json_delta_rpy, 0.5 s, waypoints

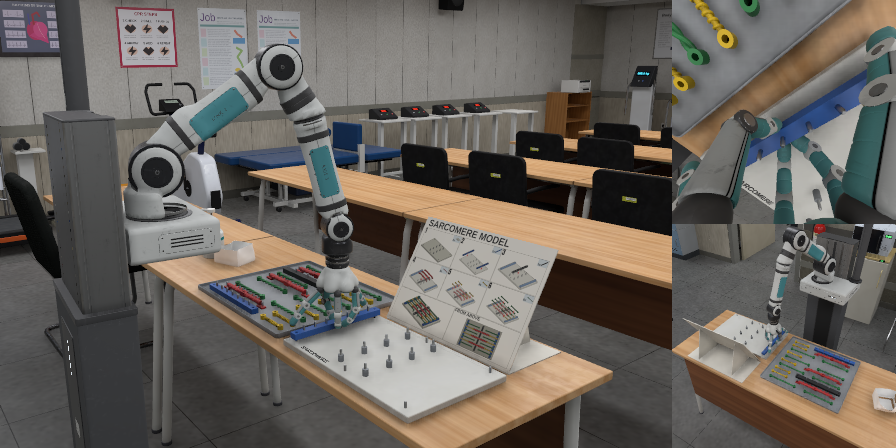R 469 -98 760, 0 1 -100, 9 -100 -1, 18, tips 0 -17 145, 112 -36 129, 9 14 145, -10 14 145, -112 -36 129. Base. Camera -332 -1441 1404, 50 83 -24, 86 -51 -1

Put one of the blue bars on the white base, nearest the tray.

{"arm": {"position": {"x": -0.7, "y": 0.2, "z": -7.9}, "grip": 0.03, "thumb": {"thumb_x": 0.0, "thumb_y": 3.3, "thumb_z": -1.9}, "index": {"index_x": -0.2, "index_y": 0.2, "index_z": 0.3}, "middle": {"middle_x": -0.5, "middle_y": -3.6, "middle_z": -1.5}, "ring": {"ring_x": 0.5, "ring_y": -3.6, "ring_z": -1.6}, "little": {"little_x": 0.2, "little_y": 0.2, "little_z": 0.3}}, "base": {"forward": 0.0, "left": -0.1, "turn_left": 0.0}}
